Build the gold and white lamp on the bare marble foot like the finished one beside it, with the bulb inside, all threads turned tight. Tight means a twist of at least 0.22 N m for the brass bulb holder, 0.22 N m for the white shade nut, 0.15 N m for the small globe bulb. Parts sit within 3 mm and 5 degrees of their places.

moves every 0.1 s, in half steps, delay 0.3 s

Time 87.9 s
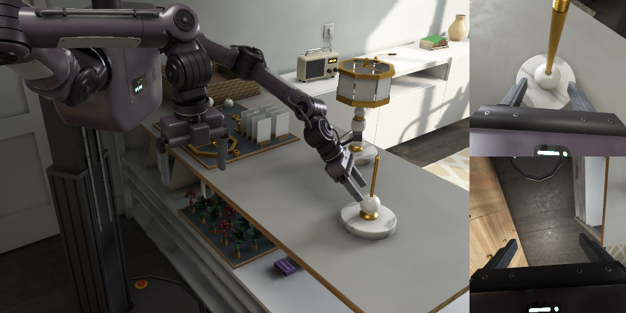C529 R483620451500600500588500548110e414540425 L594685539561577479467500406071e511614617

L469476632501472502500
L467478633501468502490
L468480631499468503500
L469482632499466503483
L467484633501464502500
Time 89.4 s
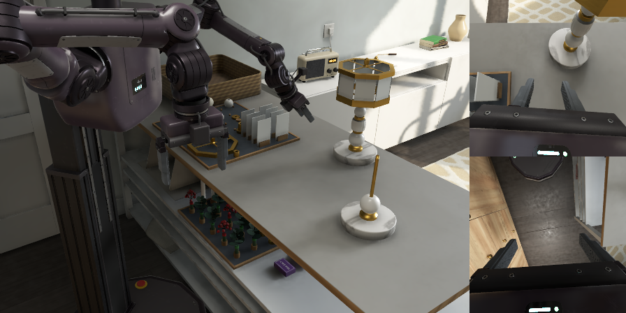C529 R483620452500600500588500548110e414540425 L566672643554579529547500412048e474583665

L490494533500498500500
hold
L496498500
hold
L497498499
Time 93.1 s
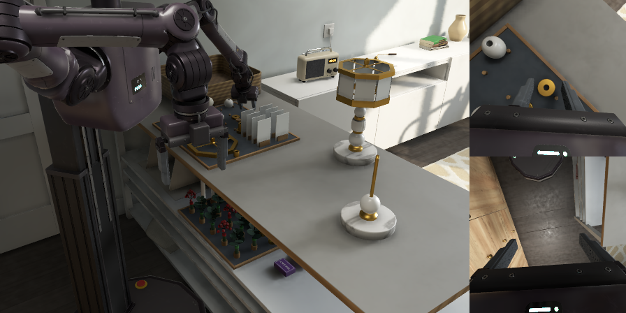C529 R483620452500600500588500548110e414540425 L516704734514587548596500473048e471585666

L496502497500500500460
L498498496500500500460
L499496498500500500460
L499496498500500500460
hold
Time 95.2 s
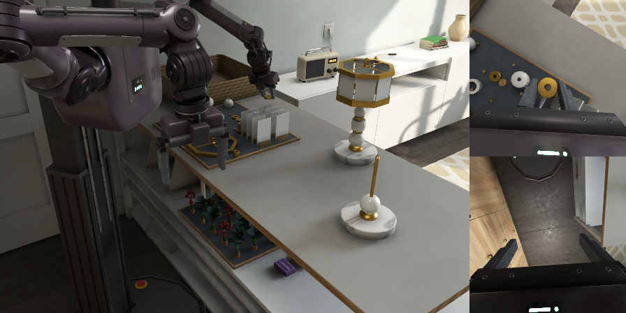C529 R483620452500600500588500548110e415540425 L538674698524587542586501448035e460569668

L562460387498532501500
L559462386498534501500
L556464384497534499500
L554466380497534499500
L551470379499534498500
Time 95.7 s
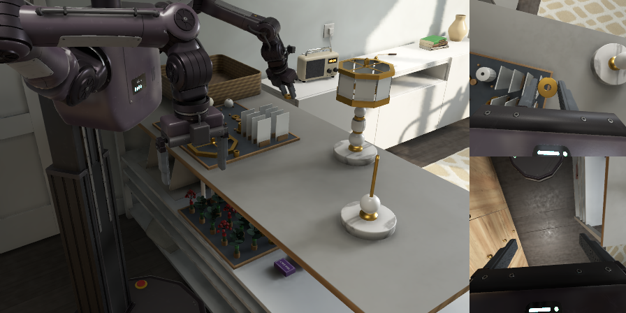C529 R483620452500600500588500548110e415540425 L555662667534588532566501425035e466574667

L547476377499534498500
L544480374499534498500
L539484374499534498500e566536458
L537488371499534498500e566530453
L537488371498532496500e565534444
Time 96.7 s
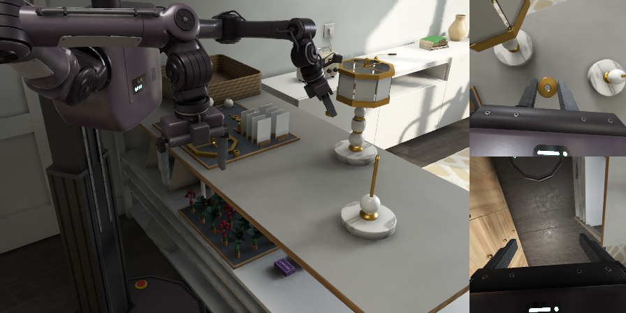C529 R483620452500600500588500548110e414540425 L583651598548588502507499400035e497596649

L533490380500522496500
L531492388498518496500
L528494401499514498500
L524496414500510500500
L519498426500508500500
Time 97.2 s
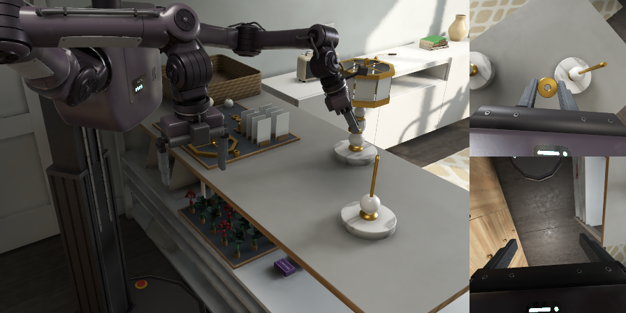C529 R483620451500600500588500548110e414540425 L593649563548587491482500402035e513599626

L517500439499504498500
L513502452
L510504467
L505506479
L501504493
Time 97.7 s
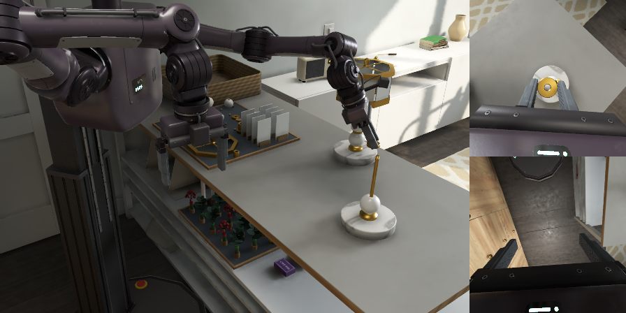C529 R483620451500600500588500548110e414540425 L601649540548587487473500404035e519597606

hold
L497498504
hold
hold
hold
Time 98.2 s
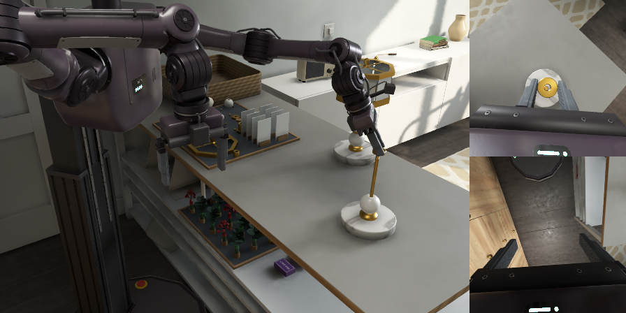C529 R483620451500600500588500548110e414540425 L603651534548587486473500404035e520597600

hold
L497498504
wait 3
L497494504
L497492504501500502500
L498492501504500507500
L496496502506500515500
L496500500507500517500
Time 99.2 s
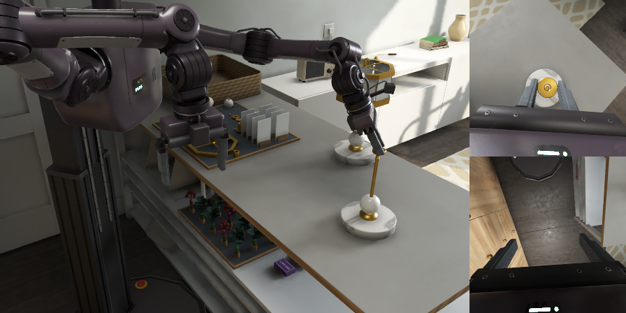C529 R483620451500600500588500548110e414540425 L603650535548587486473500404035e520597600

L496500500507502517500
hold
hold
L496498505500500500500
hold
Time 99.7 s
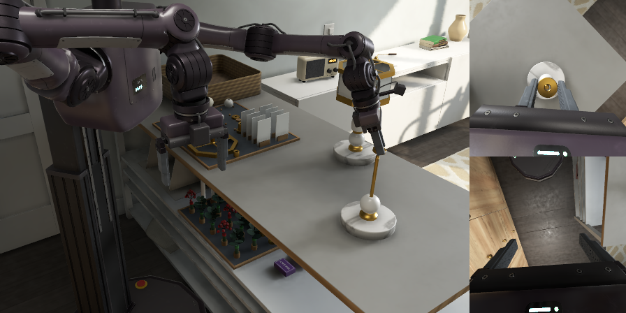C529 R483620451500600500588500548110e414540425 L603650534536593491472501404035e521591589

hold
hold
L496500502
L496504502
L496508502500508500500
L496508502500516500500
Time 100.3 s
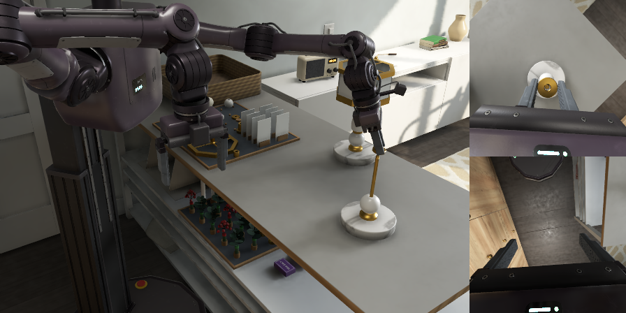C529 R483620451500600500588500548110e414540425 L603650534535593491472501404035e521590588

L497506504500524500500
L496506502498528501500
L496506500497526499500
L496506500499522498500
L495502503500514500500
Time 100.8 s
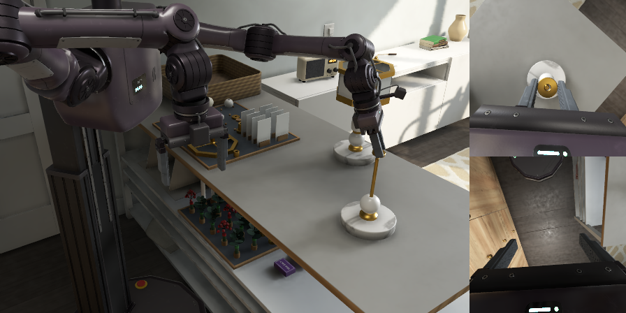C529 R483620451500600500588500548110e414540425 L603653534534593488462502408035e521591589

hold
hold
hold
L496510500
L496524502
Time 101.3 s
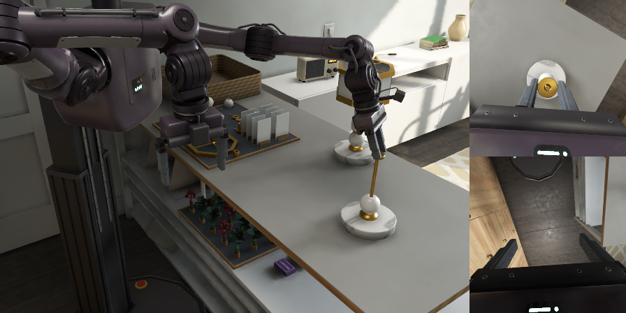C529 R483620451500600500588500548110e414540425 L602654534531593481447501415035e521592591

L498548501
L498566501
L500578500
L498578501
L498572501
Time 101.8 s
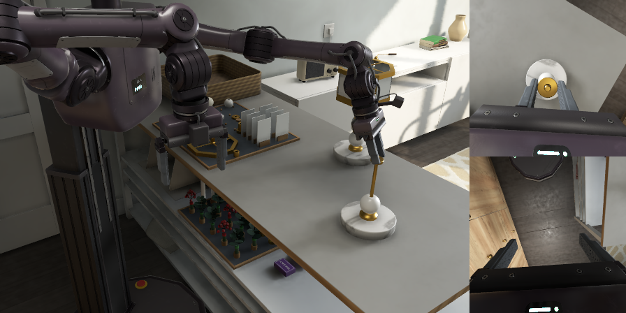C529 R483620451500600500588500548110e414540425 L602660534531593482447501415035e521594591

L498562501
L498548501
L498558501
L498566501
L498572501
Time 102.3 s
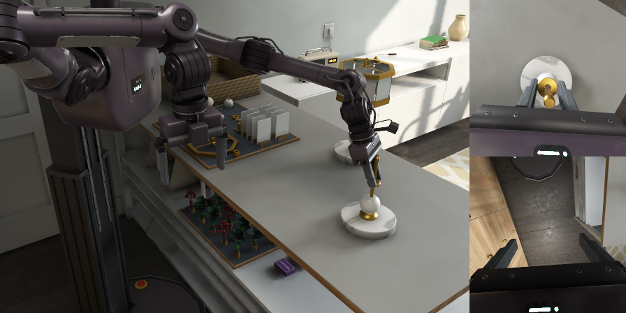C529 R482620452500600500588500548110e414540425 L602676534532593481447501415035e519601587

R512504501 L509508500
hold
hold
L503512501
hold
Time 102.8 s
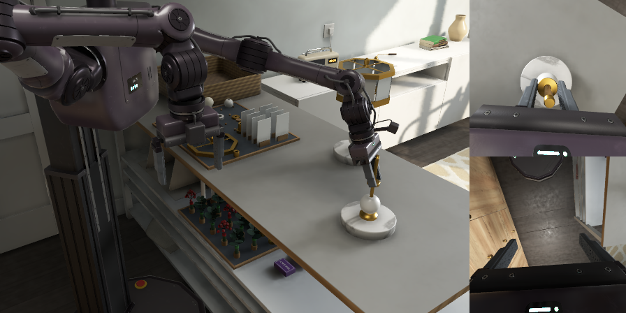C529 R482621451500600500588500548110e415540425 L602676534531593481447501415035e519600584

hold
L503510501
L501508502
L501506502
L499504503
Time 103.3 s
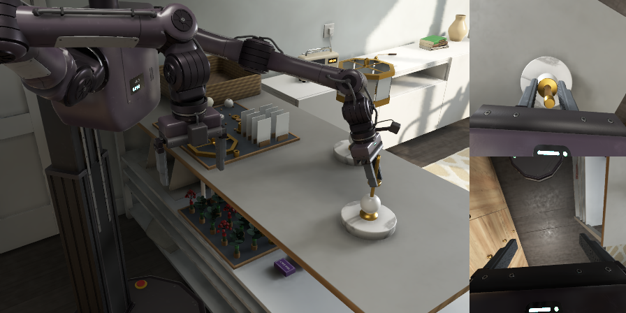C529 R483620451500600500588500548110e415540425 L603676534531593481447501415035e519599584

hold
L497502504
hold
L496500505
L496498505
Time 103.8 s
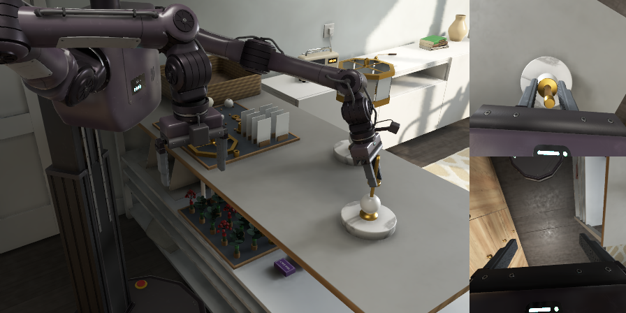C529 R483621451500600500588500548110e415540425 L603676534532593481447501415035e519600587

L496498505498500501500
L496496505494500494500
L496494505490500490500
L496494505488500486500
L495496503489500483500
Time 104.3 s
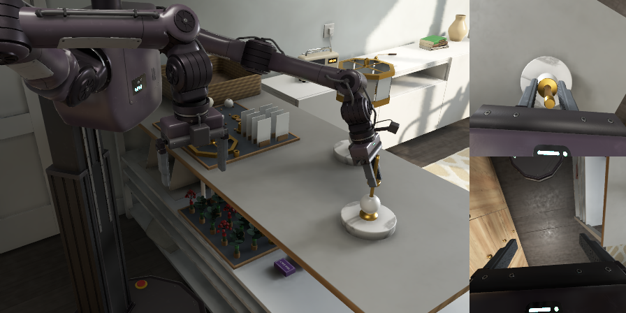C529 R483621451500600500588500548110e414540425 L602676534532593481447501415035e519601590

L495502503
R498498501 L495508503499500498500
L495512503
L495514503
L496512505
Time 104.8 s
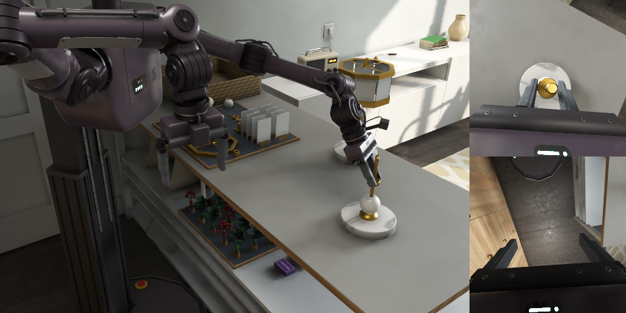C529 R483621451500600500588500548110e414540425 L602676534543586473447500415035e517607604

L496510505500500500500
L496510505
L494510506
L494512506
L494514506
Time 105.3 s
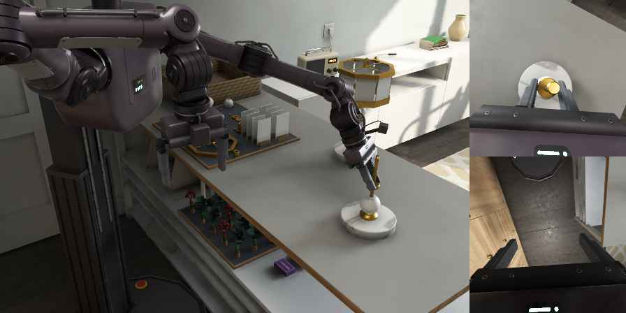C529 R483620451500600500588500548110e414540425 L602679534543586473447499415035e516608603

L494514506
L494512506
L493512504
L493514504
L493514504
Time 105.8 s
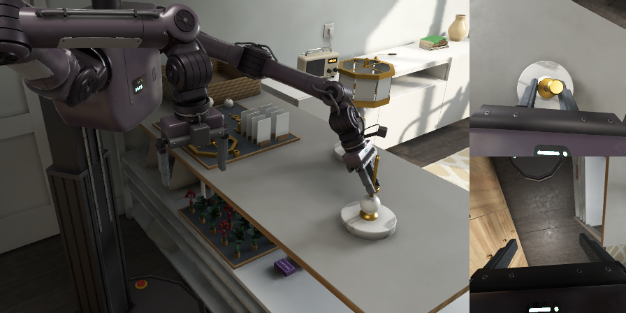C529 R483621451500600500588500548110e414540425 L602682534543586473447499415035e516609603

L493512504
L493512504
L493510504
L494506506
hold
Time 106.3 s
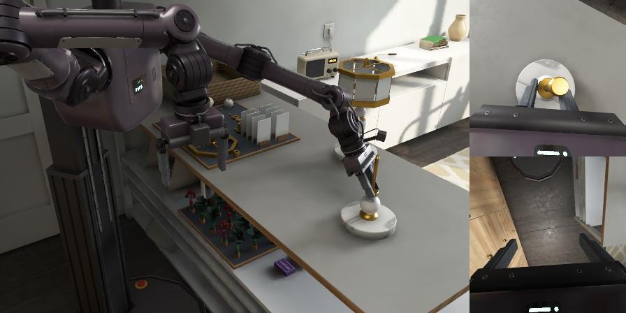C529 R483621451500600500588500548110e414540425 L602685534543586473447500415035e516610602

hold
L496498502500500500500
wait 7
L496498502500500500514
hold
hold
hold
L497494504
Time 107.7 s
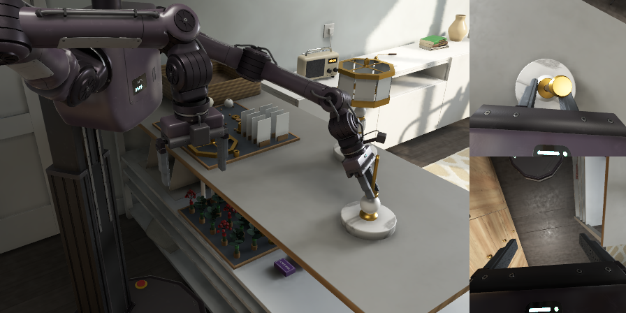C529 R483621451500600500588500548110e414540425 L602686534543586473447500415035e516610602

L490484510501500502500
L479470516
L470450521
L463440529
L462454548
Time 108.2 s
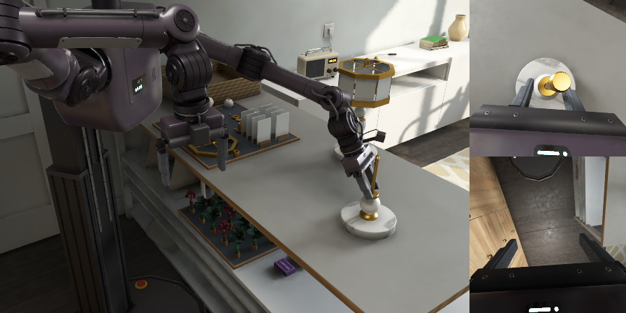C529 R483621451500600500588500548110e414540425 L601685535543586473447500415049e516610603

L464476572500498500500
L460488599500490500500
L456490617497484499500
L452496626499482498500
L452496626499480498500
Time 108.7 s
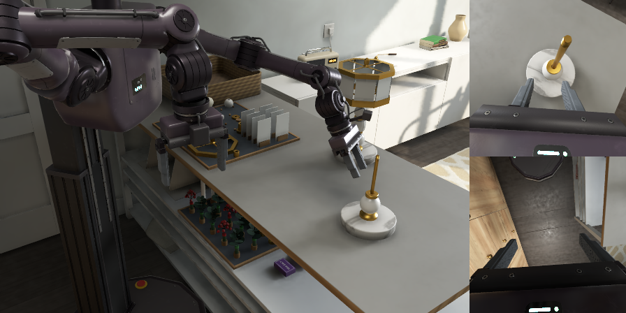C529 R483621451500600500588500548110e414540425 L592673546543586474448500415049e512608621

L452496626499476498500
L454498625499474498504
L454500625500472500500
L451498624501472497506
L451498624501470497500
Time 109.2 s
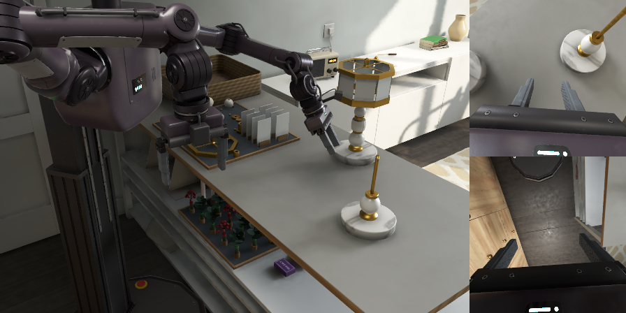C529 R483620452500600500588500548110e414540425 L580672580549585481465500406049e495602649

L449498625501468497504
L449500625500468496500
L447500626500468496500
L447498624503468496500
L445498621503466496505
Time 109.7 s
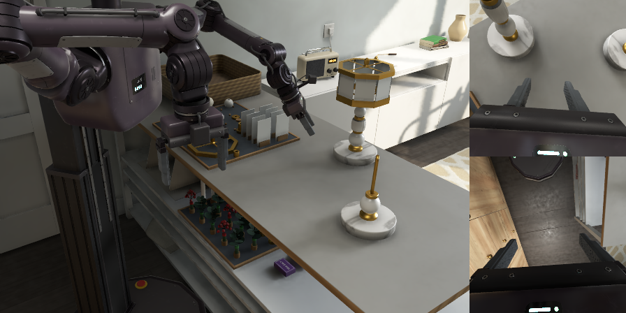C529 R483620452500600500588500548110e414540425 L566672615554584496493500400058e475585664

L443496622502466495500e455450501
L441494623502468495500
L441494623502468495500
L439494624503470496500
L438494622501470497500
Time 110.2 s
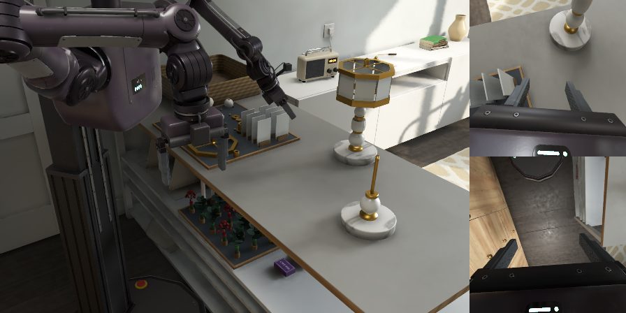C529 R483620452500600500588500548110e415540425 L551672650556582515525501403063e460566667

L440498621501470497500
L441508618503474496500
L440520616503476496500e495506503
L445542609504478498500
L453564594504480498500
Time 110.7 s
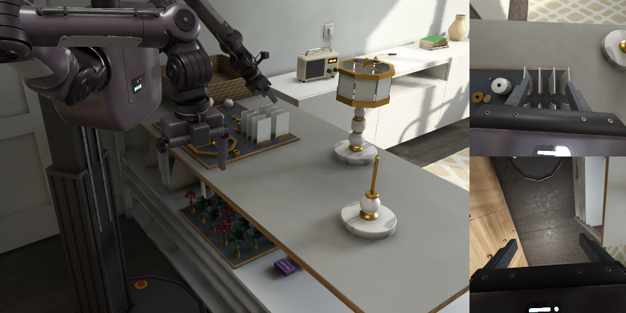C529 R483620452500600500588500548110e415540425 L535671685552579532552500415063e452555665

L464578565502484499500
L477580537502488499500
L488564516502492499500
L495540503
L496516497
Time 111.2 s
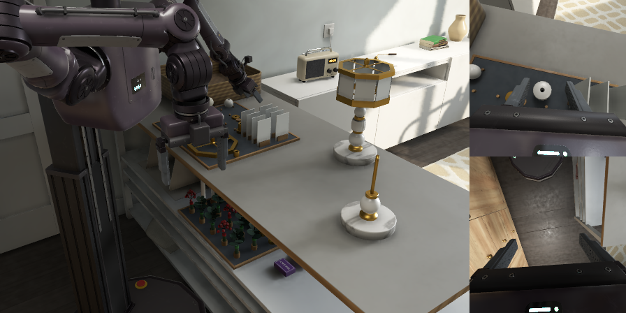C529 R483620452500600500588500548110e415540425 L522684712546578543568501426063e456563667

hold
hold
L499500498
L501502497
L504512495
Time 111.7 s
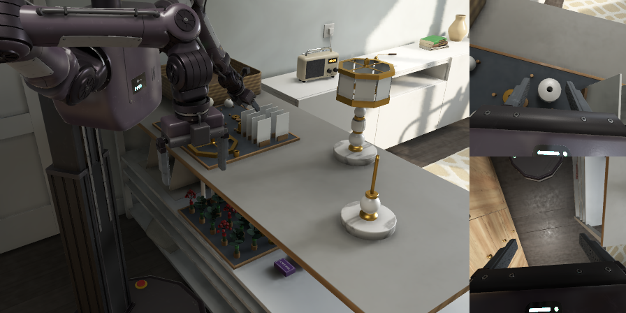C529 R483620452500600500588500548110e415540425 L520695714545577545570501429063e462571668

L508526493499500498500
L504540495
L499546498
L497538499
L497522499
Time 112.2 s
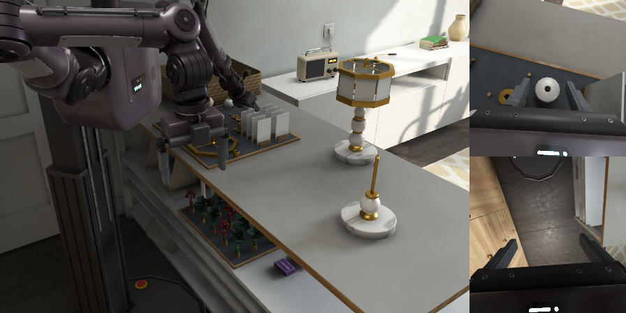C529 R483620452500600500588500548110e415540425 L522698714545577545570500429063e464574668

hold
L497498499500500500460
L499498498500500500460
L499498498500500500460
hold
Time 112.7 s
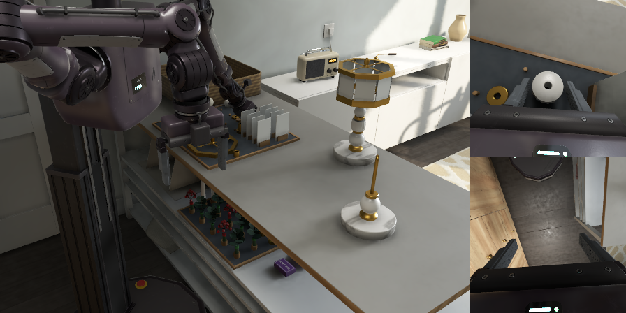C529 R484620452500600500588500548110e415540425 L522707714545577545570500429063e468581667

hold
L499498498502500499460
L499494498502500499490
L497480499500500500490
L499458498500500500490
